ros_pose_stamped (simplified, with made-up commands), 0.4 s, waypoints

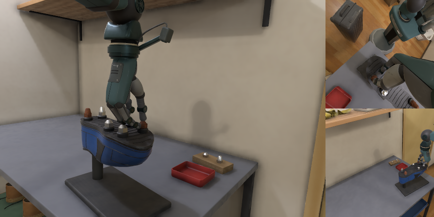R 504 266 212, 56 22 -80, -74 -30 -60, 0, tips 16 37 123, 16 58 125, 7 44 70. Base. Camera 291 -186 328, 51 84 -17, 86 -51 4
pose: {position: {x: 0.5036, y: 0.2658, z: 0.2123}, orientation: {x: -0.785, y: 0.531, z: -0.179, w: 0.264}}
gripper: {position: 0.0000}
thumb: {thumb_x: 0.0156, thumb_y: 0.0369, thumb_z: 0.1233}
index: {index_x: 0.0158, index_y: 0.0584, index_z: 0.1252}
middle: {middle_x: 0.0066, middle_y: 0.0438, middle_z: 0.0699}
base: {forward: 0.0000, left: 0.0000, turn_left: 0.000}

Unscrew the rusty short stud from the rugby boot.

pose: {position: {x: 0.5046, y: 0.2660, z: 0.2145}, orientation: {x: -0.755, y: 0.573, z: -0.192, w: 0.253}}
index: {index_x: 0.0158, index_y: 0.0580, index_z: 0.1253}
middle: {middle_x: 0.0065, middle_y: 0.0438, middle_z: 0.0707}
base: {forward: 0.0004, left: 0.0000, turn_left: 0.000}
